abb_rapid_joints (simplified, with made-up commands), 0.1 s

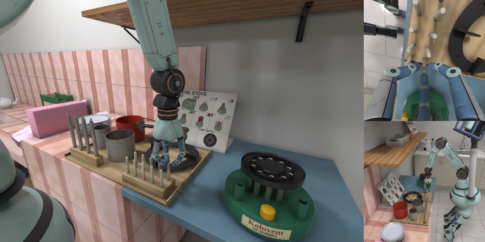R joints 15 29 127 8 17 -7, 351 -100 108, 0 1 -100, 96 -28 0, 19, tips 0 -18 146, 15 8 147, -15 9 146. Torso joints 288. Base. Camera -50 -365 406, 83 45 -32, 48 -88 1
MoveAbsJ [15.2,29.1,127.5,8.3,16.6,-6.6], v10, fine, tool0;
g_MoveTo 18.9;
Set_thumb [0.0,-17.9,146.3];
Set_index [14.7,8.1,146.8];
Set_middle [-15.3,8.8,146.5];
Set_torso [287.7];
Set_base [0.0,0.0,0.0];

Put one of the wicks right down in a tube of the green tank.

MoveAbsJ [15.2,30.6,127.4,9.1,15.0,-7.6], v80, fine, tool0;
g_MoveTo 10.5;
Set_thumb [0.0,-13.8,146.3];
Set_index [9.7,5.7,146.8];
Set_middle [-11.3,6.8,146.5];
Set_base [0.0,0.2,0.0];
